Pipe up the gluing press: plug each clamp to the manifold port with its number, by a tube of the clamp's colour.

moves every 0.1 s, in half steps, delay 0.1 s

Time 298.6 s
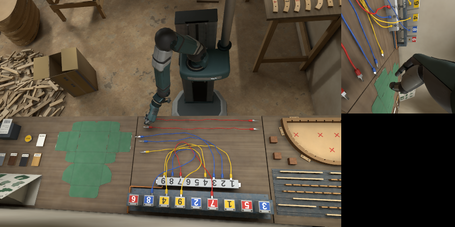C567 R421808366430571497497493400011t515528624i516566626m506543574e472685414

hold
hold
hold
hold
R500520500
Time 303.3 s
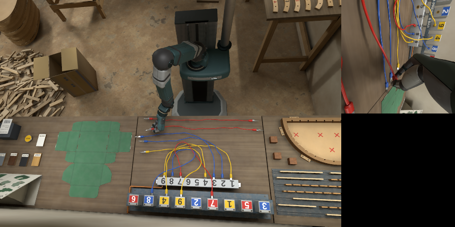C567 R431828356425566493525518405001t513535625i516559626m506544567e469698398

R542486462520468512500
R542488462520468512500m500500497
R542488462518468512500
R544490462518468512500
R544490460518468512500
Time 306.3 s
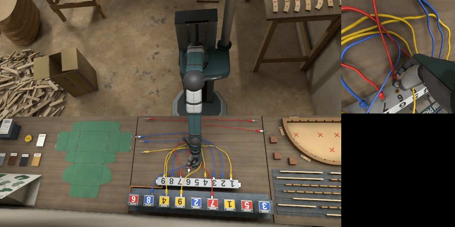C567 R487837296444551435569572497001t516536625i516559626m507545562e500713375

R502500492
R504500492
R504500492500498500500
R502500492
R500500490
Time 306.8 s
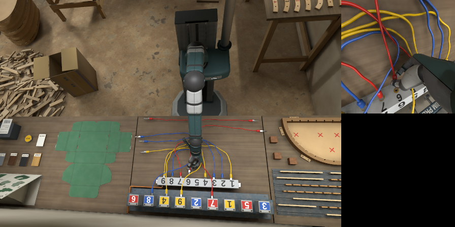C567 R487837294444551435569572498001t515536624i516559626m507545562e501714375

R500502490
R500502490
R498500494
R496496494
R494496492500502500500t501514495i502483494
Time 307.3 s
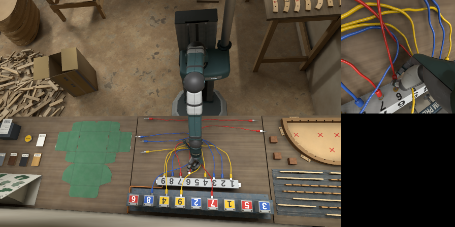C567 R487837292444551435569572498001t515536624i516559626m507545562e501715374

R494498490
R496500488
R496498488
R498496488
R498498486t503518494i503481493
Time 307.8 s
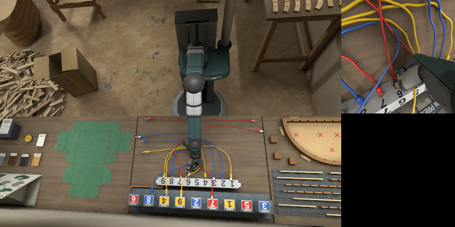C567 R486837290444552435569572497001t514536624i516559626m507545562e500716373

R498498484t504520493i504478491
R496498482t504523492i505476490
R498498484t504526490i505473488
R498498486t504528488i506471486
Rt504529487i506470485
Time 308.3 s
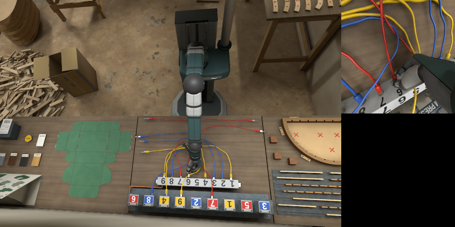C567 R486837288444552435569572498001t514536624i516558626m507545562e500717373

hold
R498498492
R500500496
hold
hold
R500500498
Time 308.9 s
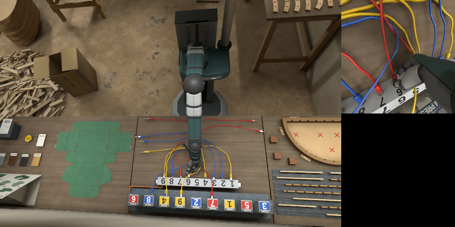C567 R486837288444552435569572497000t514536624i516558626m507545562e500717373

R500500500500500500500t503521491i504478490m500500502
Rt502506498i501494497m500499507
R500498500t501495500i499505499m500499510
R500500514496496502500t501493500i499506500
R498504526494494504500t501493500i499506500m500500505
R498504532494494506500t501496500i500503500
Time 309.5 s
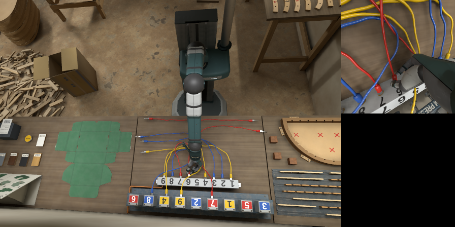C567 R486837290444550434568573497007t515531624i515563625m507544572e500716374

R498502526494494504500t500499500m499500502
R498502516i500499500
Rm500500501
hold
hold
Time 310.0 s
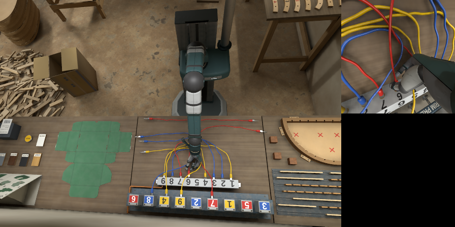C567 R486837294445546430567574497010t515529624i515564625m507544574e500714374

hold
hold
R500500500500500500500
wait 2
R500502498t500505500i501495500
hold
Ri500495500
Rt500504500i500495500
Rt500504500i500495500
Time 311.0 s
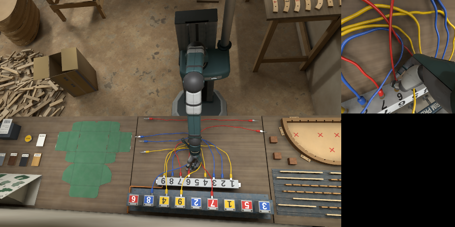C567 R486838294445546430567574497002t515534624i516558626m507544574e500715374

Rt500504500i501495500
Rt500504500i501494500
R500500498t500505500i501495499
R498498490t500505500i501494499
R496498484i501493498
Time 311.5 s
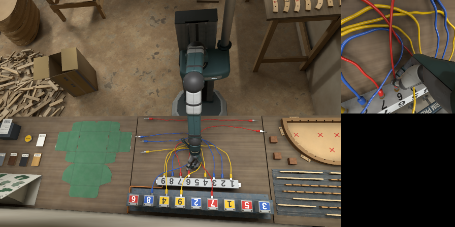C567 R486837293445547430567574497000t516537625i517553626m507544574e500715374

R496496478t500511496i501489496m500500499
R496496472t501521491i503479491m500500497
R498496466t502529487i505473486
R498496462m500500497
R496494466m500500497
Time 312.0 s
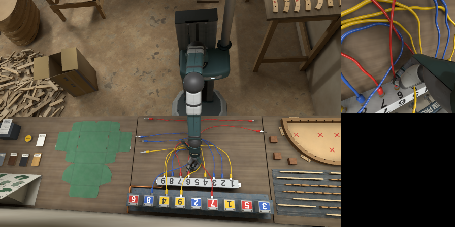C567 R485838290445547431567574498000t517539625i518551625m507544571e500717373

R496492472m500500497
Rm500500497
R496496474m500500497
Rm500500497
R496494474m500500497
R498496482m500500497
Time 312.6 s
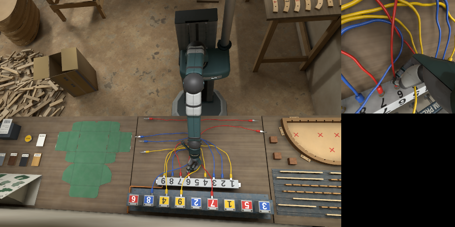C567 R485838290445548431567574498000t517539625i518551625m507544566e500717373

R500498490
R500498496m500501498
R502500500
hold
hold
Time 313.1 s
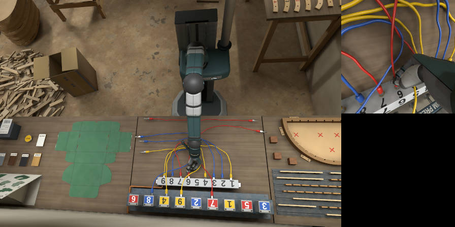C567 R485838290445547431567574497000t517539625i517551625m507545563e500716373

Ri505474487
hold
Rt502527488
Rt501519492i503483492m500499502
Rt499502497i500501498m500499506
Rt498491500i498513500m500497509
Rt498488500i497516500m500499508
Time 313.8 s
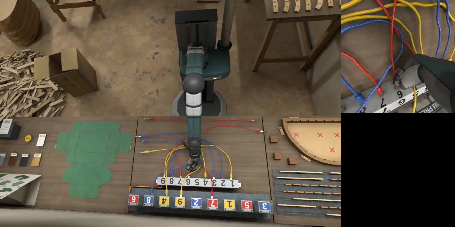C567 R485838290445546430567574497000t517538623i517552624m507543568e500717373

Rt498487501i497517501m500500503
Rt500494500m500500502
Rt500499500i500502500m500501502
Ri500498500
hold
R502496502t500501500i500498500
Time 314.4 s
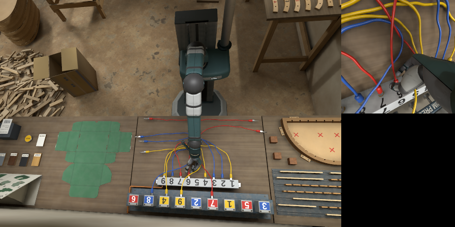C567 R486838290445546430567574497013t515527624i515567625m507543574e500717373

R516482508500498500500
R530462516500496500500
R538444536498498496500
R540438554498504492500
R542452556498516484500m499500500
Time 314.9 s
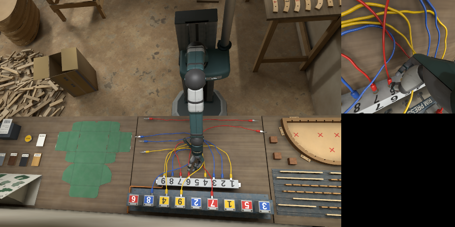C567 R492829295447547429568573497011t515528624i515566625m507544574e503706380

R544470548496524476500
R544488538496528474500
R544494532496528472500
R544496532496528472500
R542496532496528472500
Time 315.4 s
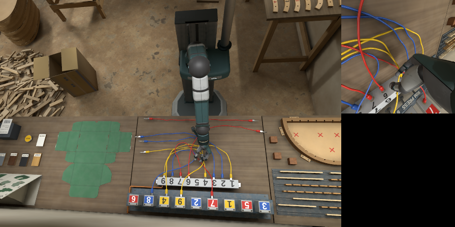C567 R502824306444556440579557479011t515528624i515566625m506543574e508699385

R542496532498528472500
R542496532498528470500
R544496532498528470500
R542496530498526470500
R542496530500526470500
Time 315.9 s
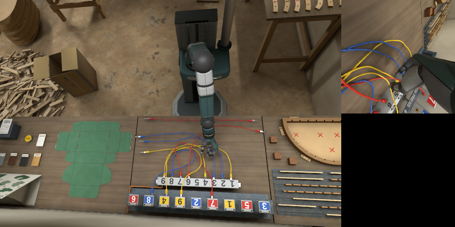C567 R513823315446569452584535457011t515528624i515566625m506543574e512695389

R540496532500526470500
R542496532500526470500
R542496532500526470500
R540496532502524470500
R540496532502524470500
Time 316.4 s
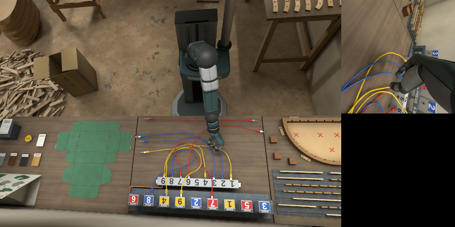C567 R524823324457583463578513439011t515528624i515566625m506543574e516692393

R540496532502524468500
R540498534502524468500
R538498532502524468500
R538498532504524468500
R538496532504524468500
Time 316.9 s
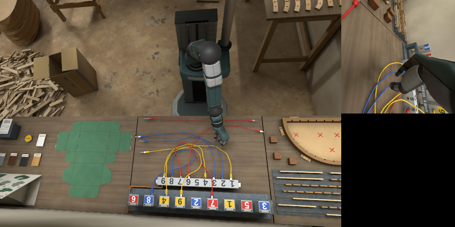C567 R534822332474593472564495423011t515528624i515566625m506543574e519691396

R540496532504522468500
R538498534506522468500
R538498534506522466500
R538498534506522466500
R538498534506522466500
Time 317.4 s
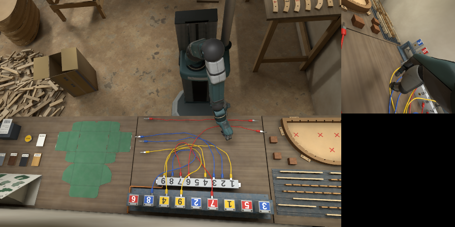C567 R544822341497598480543483411011t515528624i515566625m506543574e523690398

R538500532508520466500
R538500534508520466500
R540500534510520466500
R540500534510518466500
R540500530510518466500
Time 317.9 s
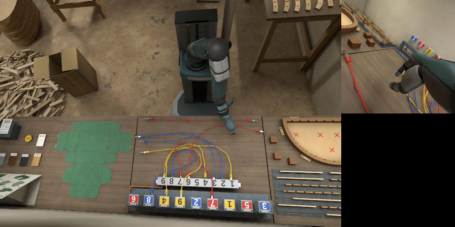C567 R555821350523596485520480404011t515528624i515566625m506543574e528691398

R542500528510518466500
R546502526512516466500
R550506526514516466500
R550512530514514466500
R548520536514512466500
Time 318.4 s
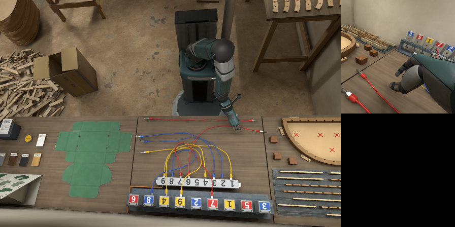C567 R567822357549586489500488401011t515528624i515566625m506543574e535695398

R544530544514510468500
R540538548514508472500
R532544544512504480500
R524542536508500484500
R518536526504500490500
